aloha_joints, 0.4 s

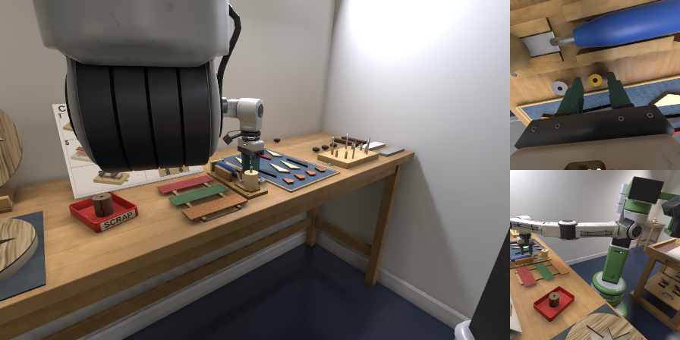R joints 57 83 93 42 -87 -83 28, 420 -646 25, 0 0 -100, 80 -60 0, 42. Torso joints 396. Base. Camera 176 213 367, 24 -91 -35, -97 -26 2
[0.992, 1.452, 1.621, 0.738, -1.525, -1.450, 0.481, 0.44, 0.396, 0.000, 0.000, 0.000]

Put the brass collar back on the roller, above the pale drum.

[0.998, 1.432, 1.621, 0.722, -1.513, -1.434, 0.489, 0.44, 0.396, 0.000, 0.000, 0.000]
